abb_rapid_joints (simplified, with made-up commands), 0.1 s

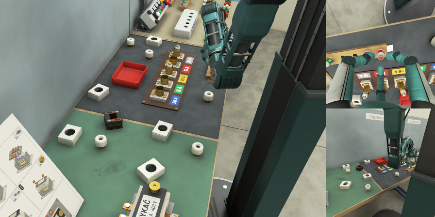R joints 85 10 113 -36 -100 -130, 47 -369 71, 0 0 -100, 86 52 0, 32, tips 0 -25 152, 21 12 152, -21 12 152. Torso joints 667. Base. Camera 423 771 749, -12 -77 -62, -99 10 8
MoveAbsJ [85.4,10.2,112.8,-35.5,-100.2,-130.1], v10, fine, tool0;
g_MoveTo 32.3;
Set_thumb [0.0,-24.6,152.1];
Set_index [21.1,12.2,152.3];
Set_middle [-21.1,12.2,152.3];
Set_torso [666.6];
Set_base [0.0,0.0,0.0];

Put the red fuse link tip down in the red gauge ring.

MoveAbsJ [85.4,9.0,110.3,-35.2,-97.2,-127.9], v150, fine, tool0;
g_MoveTo 32.5;
Set_thumb [0.0,-23.8,152.0];
Set_index [21.3,12.1,152.2];
Set_middle [-21.2,12.4,152.2];
